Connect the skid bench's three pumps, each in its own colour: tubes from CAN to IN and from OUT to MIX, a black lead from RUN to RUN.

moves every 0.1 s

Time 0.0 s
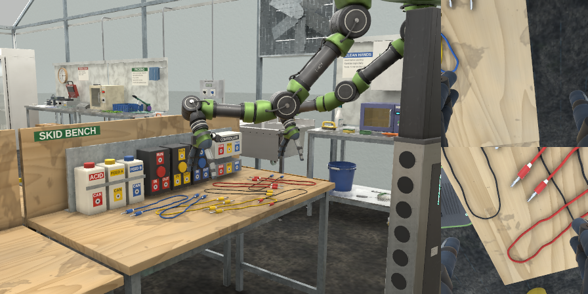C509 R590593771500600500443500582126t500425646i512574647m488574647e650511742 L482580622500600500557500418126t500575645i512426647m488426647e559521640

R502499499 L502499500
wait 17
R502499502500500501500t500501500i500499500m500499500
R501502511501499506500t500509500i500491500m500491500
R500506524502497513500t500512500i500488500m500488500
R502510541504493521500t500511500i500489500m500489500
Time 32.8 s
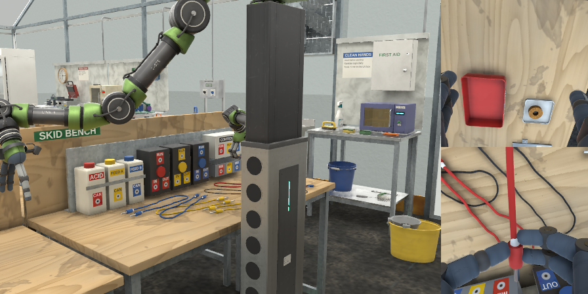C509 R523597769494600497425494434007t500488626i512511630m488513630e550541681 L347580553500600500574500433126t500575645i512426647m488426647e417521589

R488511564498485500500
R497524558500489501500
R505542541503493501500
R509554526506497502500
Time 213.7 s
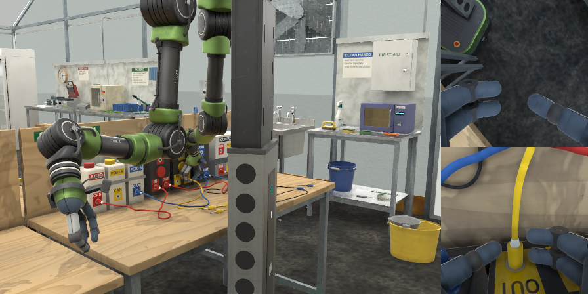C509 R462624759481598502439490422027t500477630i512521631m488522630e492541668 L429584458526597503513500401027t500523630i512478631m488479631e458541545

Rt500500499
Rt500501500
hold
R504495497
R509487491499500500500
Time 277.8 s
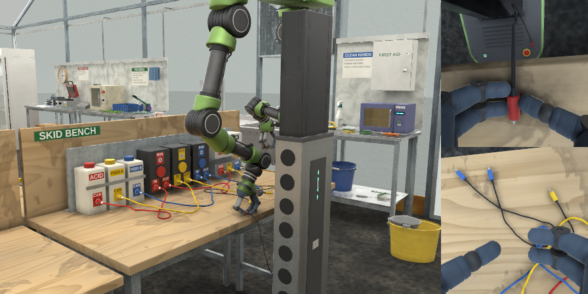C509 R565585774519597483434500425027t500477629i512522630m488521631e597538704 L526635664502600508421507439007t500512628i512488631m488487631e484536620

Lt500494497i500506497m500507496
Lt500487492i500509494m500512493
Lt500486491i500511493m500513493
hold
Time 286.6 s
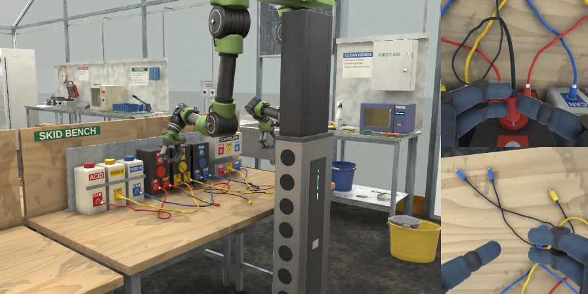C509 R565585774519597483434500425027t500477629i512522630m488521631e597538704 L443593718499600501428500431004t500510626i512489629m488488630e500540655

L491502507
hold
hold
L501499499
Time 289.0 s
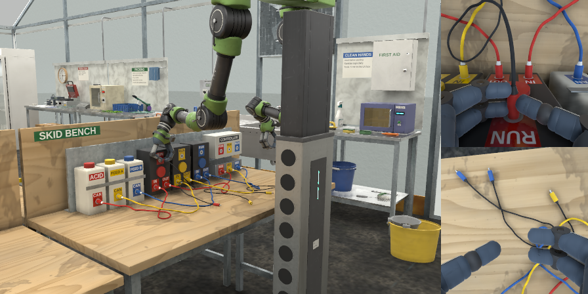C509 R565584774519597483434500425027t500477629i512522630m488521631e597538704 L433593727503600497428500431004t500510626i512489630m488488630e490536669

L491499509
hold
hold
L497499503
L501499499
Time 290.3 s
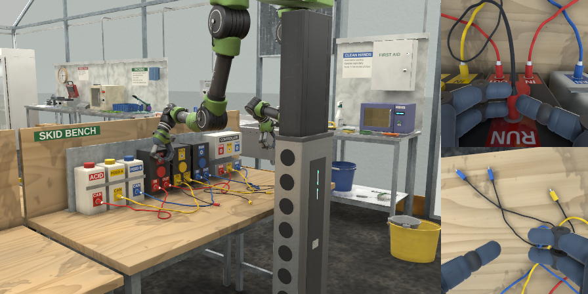C509 R565585774519597483434500425027t500477629i512522630m488521631e597538704 L433593727503600498427500431004t500510626i512489630m488488630e491536667

R494502489505500502500t500502500i500498500m500499500 Li500512493
R486504479510500505500t500503499i500498499m500498499 Lt500492496i500508495m500509495
R476506467514504509500t500501500i500498500m500499500 Lt500502500i500500498m500501498
R471507462515510514500t500504498i500497499m500496499 L502498497t500510503i500493500m500493500
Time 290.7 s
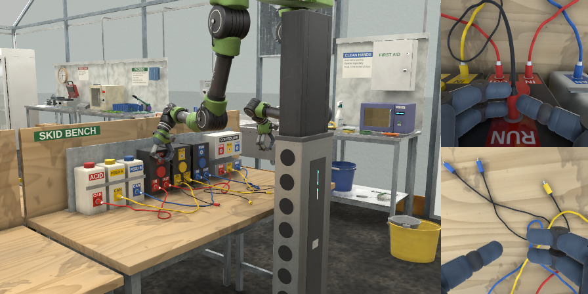C509 R559586767513599494432504427024t500479629i512520630m488520630e605536703 L433592727503600498427500431006t500511626i512488630m488487630e491536667

R470508461512518519500t500500501i500500501m500500501 L507492493501500500500t500511504i500491501m500492500
R472509462507525523500 L513485487502500501500t500511503i500491501m500492500
R473508465500530523500 L522478477t500505502i500495501m500496501
R475507467494532522500m500501500 L528475466502500502500i500499500m500499500
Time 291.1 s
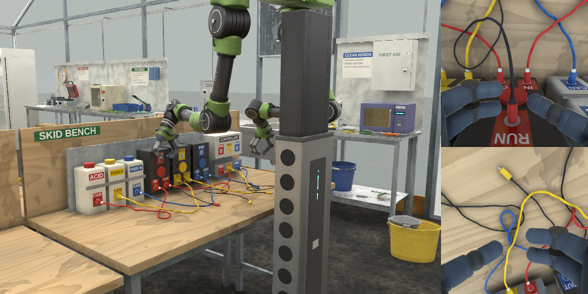C509 R548590754487599503414490450023t500479630i512520631m488520631e617532706 L438587722502600500427501431025t500522630i512479631m488480631e494538662

R475507470489533519500 L532480455501499501500t500499500
R476507471487534516500 L533488449501498501500t500499500
R477506472485535513500 L532495446499498499500
R477506473484535512500 L529499445498497498500
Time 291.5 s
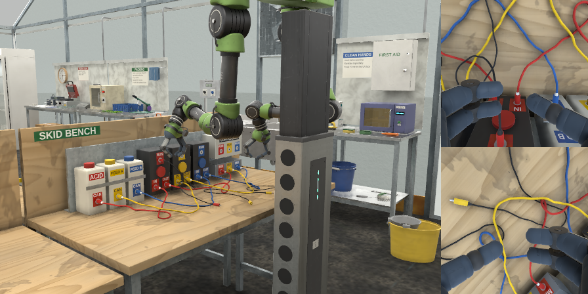C509 R539592744468595498406468492024t500479630i512520631m488520631e618532706 L450583704501600500429501430024t500521630i512480630m488480630e505541646

R478506474483535510500 L524501443496497497500
R478506475483535508500 L518502442495497496500
R478506475483535506500 L511502440494497495500
R478506475484536504500 L505501439493497495500
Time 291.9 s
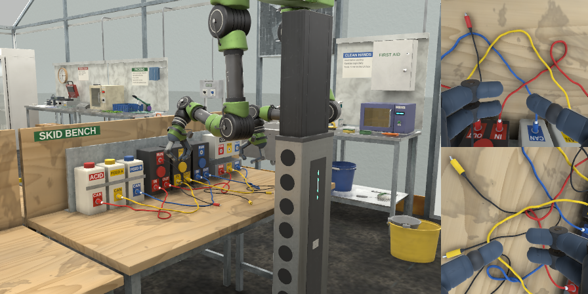C509 R531594735458591496416462538024t500479630i512520631m488520631e617532706 L456583683506600495432500427024t500521630i512480630m488480630e514541632

R478506475484536501500 L501501439492498494500
R478505475484536499500 L499502439491498493500
R478505475485536496500 L498502443492498493500
R478505475486536493500 L498502448494499493500
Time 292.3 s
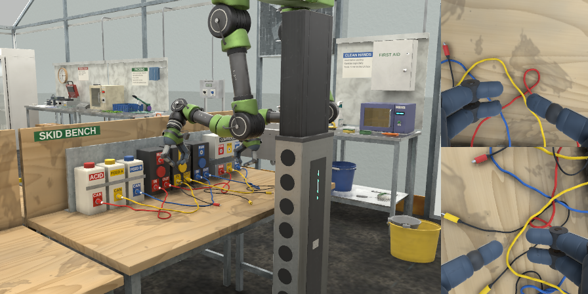C509 R523596726459591499441475577024t500479630i512520631m488520631e616533710 L455584662515598486434499425024t500521630i512480630m488480630e523539627

R477505475488536490500 L498501457496500495500
R476505475489536488500 L499501465497500496500
R476506474490536488500 L499501478
R475507473492536488500
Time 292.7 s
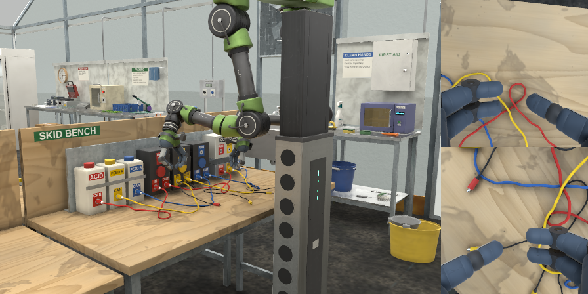C509 R515599718473596502478491597024t500479630i512520631m488520631e612536718 L455584651519597484434501425024t500521630i512480630m488480630e529538628

R474508472494537487500
R474511471495537487500
R472515470496537487500
R472520468497536488500
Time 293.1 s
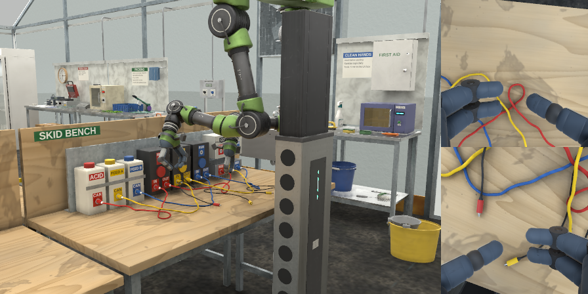C509 R506603708491599506522496597024t500479630i512520631m488520631e602539725 L455585650519597483434500425024t500521630i512480630m488480630e529538628

R471526467498532490500
R472529468499525492500
R476528472500515495500
R481523478500507497500
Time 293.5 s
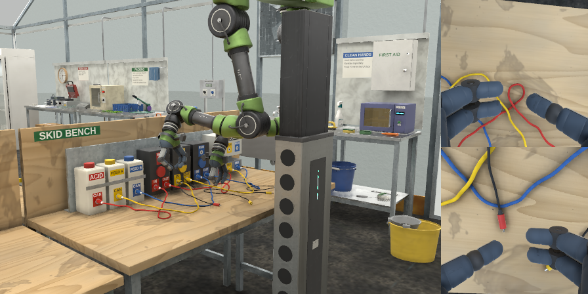C509 R496613697503600506548493587024t500479630i512520631m488520631e588541726 L455585650519597483434500425024t500521630i512480630m488480630e529538628

R489515486
L501499500
R500501498500500500500
hold
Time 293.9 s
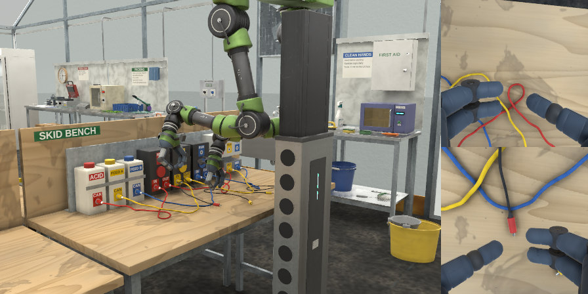C509 R494616694504600506549493587024t500479630i512520631m488520631e583541725 L455585650519597483434500425024t500521630i512480630m488480630e529538628

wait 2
R501500500
hold
L500499501
hold
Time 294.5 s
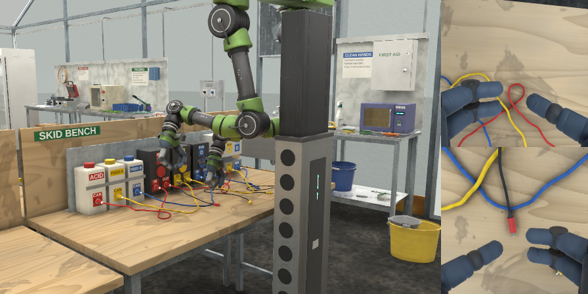C509 R494616694504600506549493587024t500479630i512520631m488520631e583541725 L454584650519597483434500425024t500521630i512480630m488480630e529538628

hold
hold
R504507498500499500500
R507515497500497500500
R507528497500495500500
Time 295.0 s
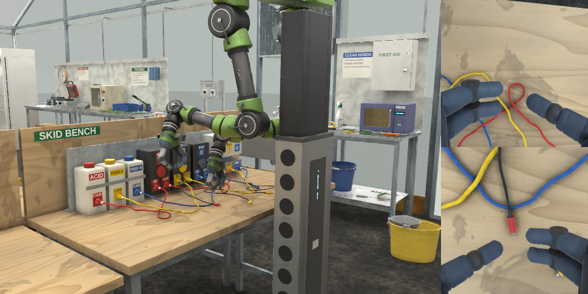C509 R495618694504600506548493588024t500479630i512520631m488520631e583541725 L454584651519597483434500425024t500521630i512480630m488480630e529538628

R504535498500495500500
R502537499
R501532500
R501523500
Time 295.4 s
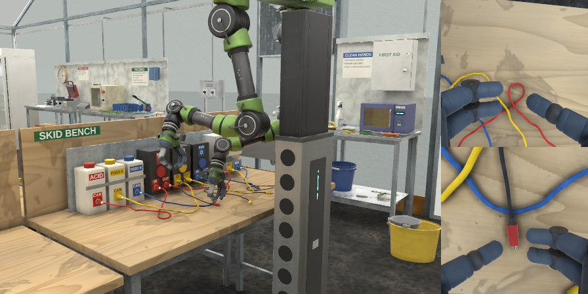C509 R496630693504600506544493590024t500479630i512520631m488520631e579542724 L454584651519597483434500425024t500521630i512480630m488480630e529538628

R501514500
R501507500
R500502500
R496500502
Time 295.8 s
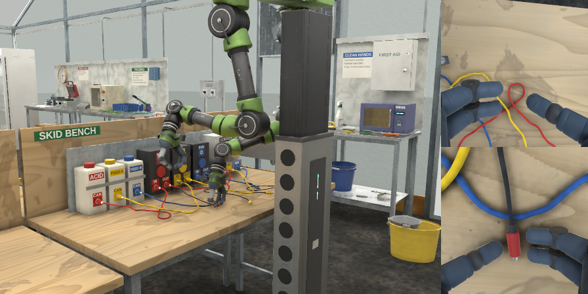C509 R496634693504600506544493590024t500479630i512520631m488520631e578541724 L454584651519597483434500425024t500521630i512480630m488480630e529538628

R492499504
hold
R498499502500499500500
R501499500
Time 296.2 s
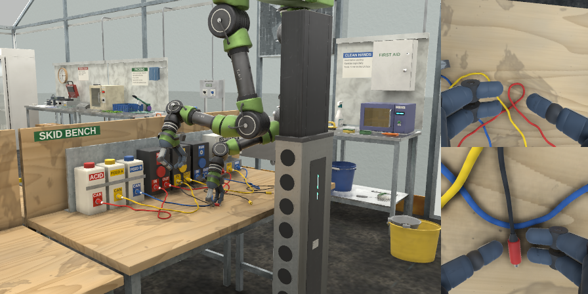C509 R494634694504600506544493590024t500479630i512520631m488520631e576541723 L454584651519597483434500425024t500521630i512480630m488480630e529538628

hold
hold
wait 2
Rt500505500i500495500m500495500
R501500500
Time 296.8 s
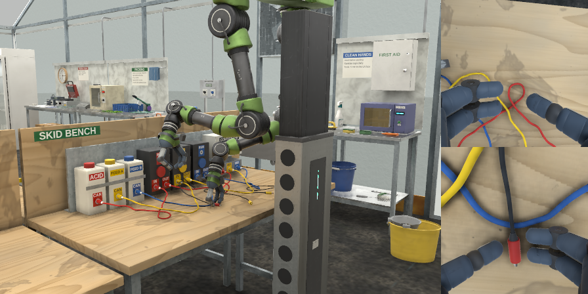C509 R494634694503600506543493590022t500480630i512520631m488519631e576541723 L454584651519597483434500425024t500521630i512480630m488480630e529538628

R501504500t500505500i500495500m500495500
R501508500t500505500i500495500m500495500
R501507500t500505500i500495500m500495500
Rt500504501i500495500m500495500
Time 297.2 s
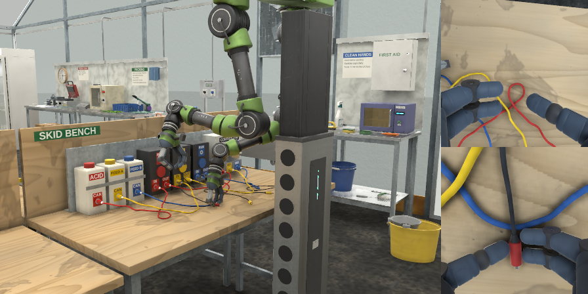C509 R493635694503600506543493590010t500487629i512514631m488514631e575541723 L454584650519597483434500425024t500521630i512480630m488480630e529538628

Rt500499501i500494500m500500499
Ri500494499m500500499
Rt500505498i500495497m500494497
Rt500511494i500491494m500489495
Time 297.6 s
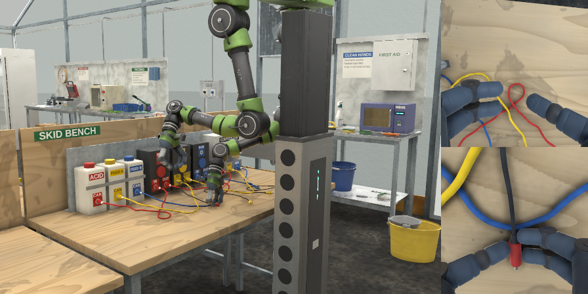C509 R493635694503600506543493590008t500487628i512511631m488513631e575541723 L454584651519597483434500425024t500521630i512480630m488480630e529538628

Rt500516490i500488492m500486493
hold
R502503500
Rt500513492
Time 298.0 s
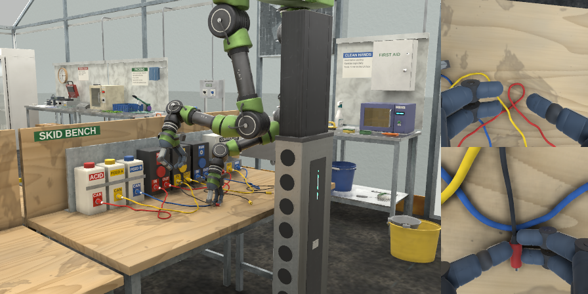C509 R494636694503600506543493590004t500490626i512511630m488512630e575541723 L454584651519597483434500425024t500521630i512480630m488480630e529538628

hold
R502501500 L501500500
R502495500
R502486501499500501500
R502468504499500503500
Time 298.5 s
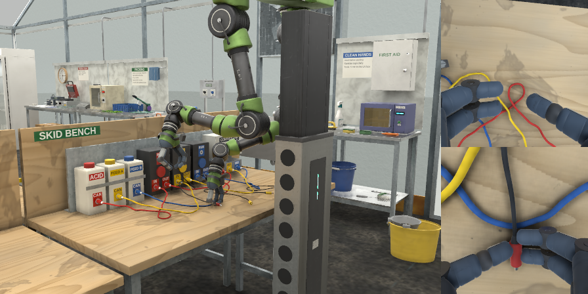C509 R494634694503600506543493590004t500490627i512510630m488512630e576541723 L454585651519597483434500425024t500521630i512480630m488480630e529538628

R503452509499498504500
R506444517499491505500
R508445524499481507500
R511451531501472508500
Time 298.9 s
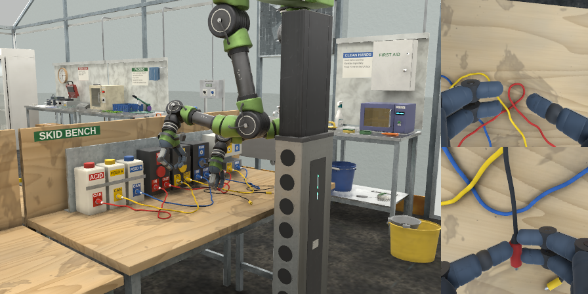C509 R495616699496600504535497594004t500490627i512510630m488512630e586541725 L454584651519597483434500425024t500521630i512480630m488480630e529538628

R512458534502466510500
R514467536504464511500
R515475536505463512500
R516483536507463511500
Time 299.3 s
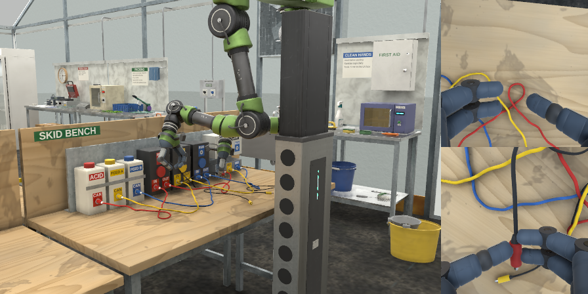C509 R499604712481598503494495600004t500490627i512510630m488512630e594540724 L454585651519597483434500425024t500521630i512480630m488480630e529538628

R517489536509463511500
R517494535512464510500
R517497535514464508500
R517499534515464506500
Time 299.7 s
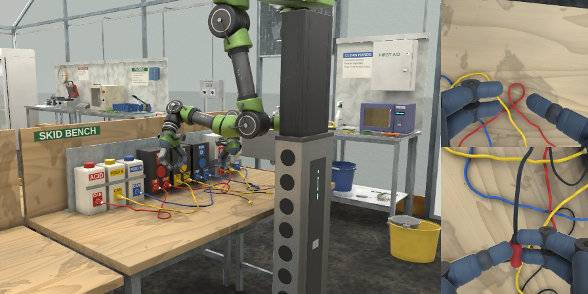C509 R505600724467594504453480586004t500490627i512510630m488512630e599540720 L454584651519597483434500425024t500521630i512480630m488480630e529538628

R516499534516464504500
R516500533517465501500
R516499533518465499500
R515499533519465496500
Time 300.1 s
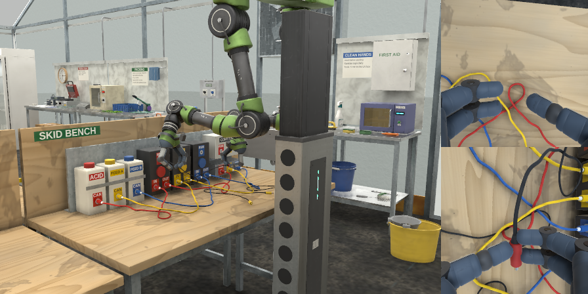C509 R510600736461592507423464553004t500490627i512510630m488512630e601539718 L454584651519597483434500425024t500521630i512480630m488480630e529538628

R516499534519465495500
R515499534518466493500
R515499534518466492500
R515499535517466491500
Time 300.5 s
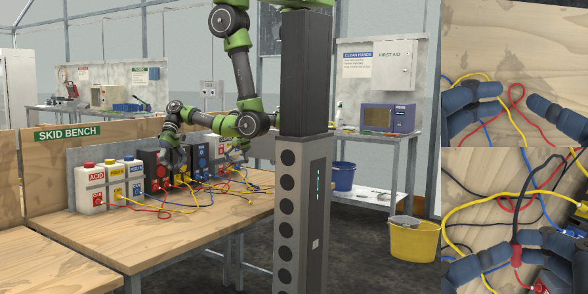C509 R515600748464593511407463509004t500490627i512510630m488512630e601539718 L454584651519597483434500425024t500521630i512480630m488480630e529538628

R516499536517465489500
R516499537515465487500
R515499539513466485500
R513497542510466484500
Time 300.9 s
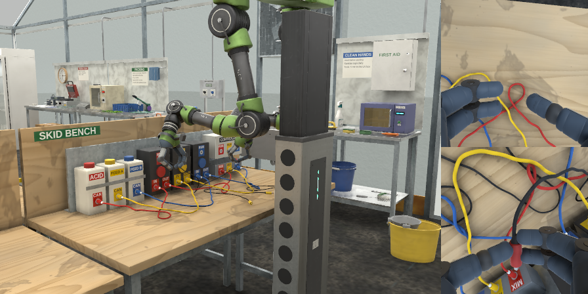C509 R521599761472595513409478464004t500490627i512510630m488512630e601539716 L455584651519597483434500425024t500521630i512480630m488480630e529538628

R511496546508465483500
R506494552504465482500
R502493557501468483500
R493492560498477485500
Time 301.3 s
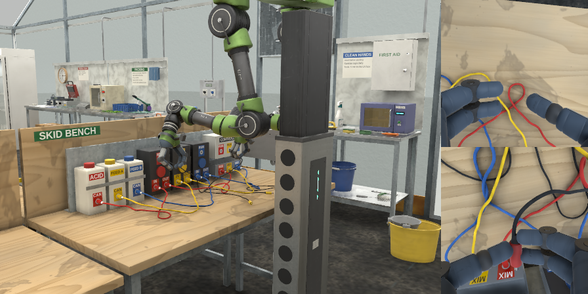C509 R524598779487599510430498429004t500490627i512511630m488512630e593540717 L455584651519597483434500425024t500521630i512480630m488480630e529538628

R486493559496487488500
R480495553495495491500
R477497543494498493500
R479499530495499495500
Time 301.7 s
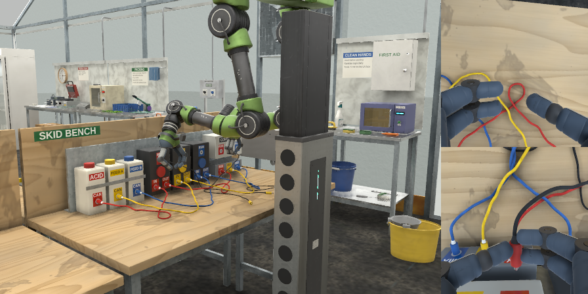C509 R518596798498600502438501421004t500490627i512511630m488512630e575541728 L454585651519597483434500425024t500521630i512480630m488480630e529538628

R484500520496500496500
R492500510
hold
hold
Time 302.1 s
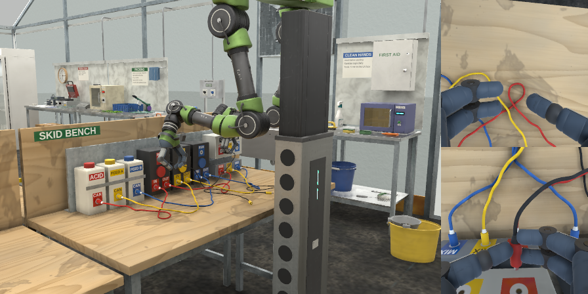C509 R513596803502600498438500421004t500490627i512510630m488512630e568540735 L454585651519597483434500425024t500521630i512480630m488480630e529538628

hold
R500499499
hold
hold
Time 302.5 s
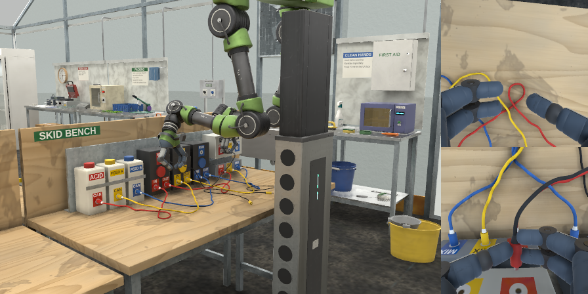C509 R513596803502600499438500421004t500490627i512510630m488512630e568540735 L454585651519597483434500425024t500521630i512480630m488480630e529538628

R500499499
R500499499
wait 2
R496498503503499498500
R491498507506499497500
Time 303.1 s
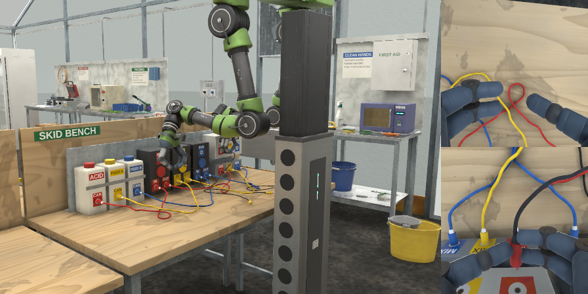C509 R513596803503600499438501421004t500490627i512510630m488512630e567540735 L454584651519597483434500425024t500521630i512480630m488480630e529538628

R487498511506499497500
R487498511505499497500
R489498510
R491499508
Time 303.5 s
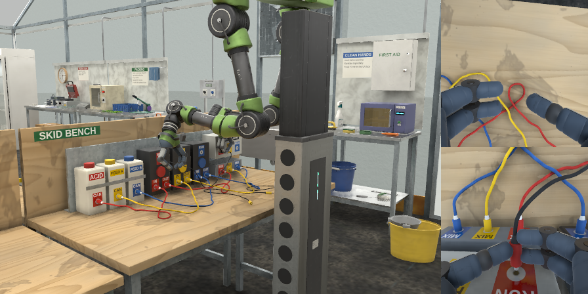C509 R508596807506600506439509421004t500490627i512510630m488512630e563539738 L454585651519597483434500425024t500521630i512480630m488480630e529538628

hold
R498499502
R499499501500500501500
hold
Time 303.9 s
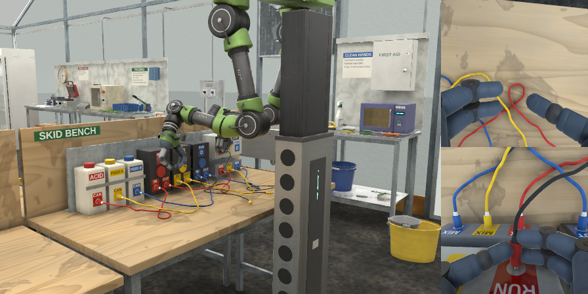C509 R507596808506600506439509421004t500490627i512511630m488512631e561538739 L455584651519597483434500425024t500521630i512480630m488480630e529538628

hold
hold
R496499504
R492499506501500501500
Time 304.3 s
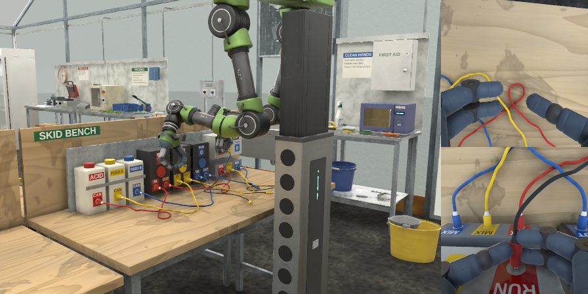C509 R507596808506600506439508421004t500490627i512511630m488512631e561538739 L455584651519597483434500425024t500521630i512480630m488480630e529538628

R490499508501500502500
R488499509502500502500
R488499510
R488499510
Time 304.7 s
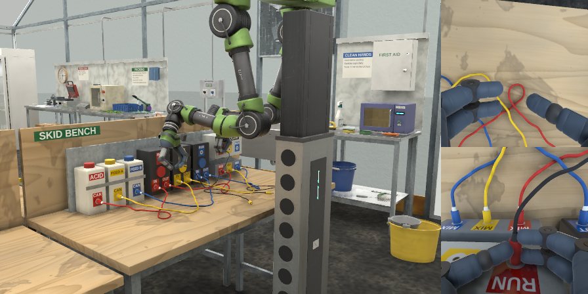C509 R505596809505600507439509421004t500490626i512511630m488512631e560538740 L455584650519597483434500425024t500521630i512480630m488480630e529538628

hold
hold
R491499508500500501500
hold
hold
